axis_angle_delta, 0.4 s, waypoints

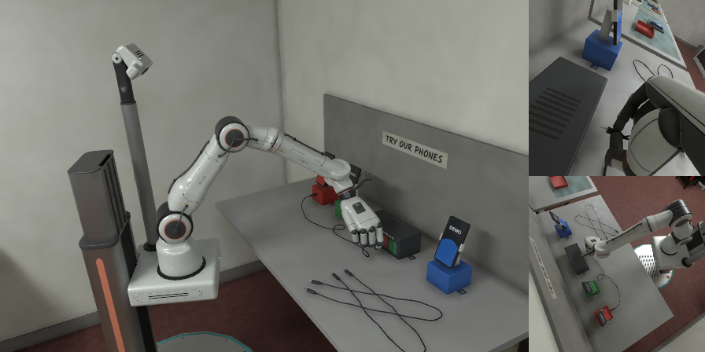R 738 5 833, 17 5 -98, 28 -96 0, 0, tips 24 53 154, 27 77 156, 9 64 89, -15 61 79, -31 59 72. Base. Camera 348 -1333 1697, 2 92 -38, 100 -5 -7

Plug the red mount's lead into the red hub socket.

position: 1.6 0.6 0.0; rotation: -0.33 -0.07 0.94 0.1; thumb: 0.3 1.9 -1.0; index: 0.4 -1.9 -1.1; middle: 0.0 0.0 0.0; ring: 0.0 0.1 0.0; little: 0.1 0.0 0.0
base: 0.0 -0.1 0.0
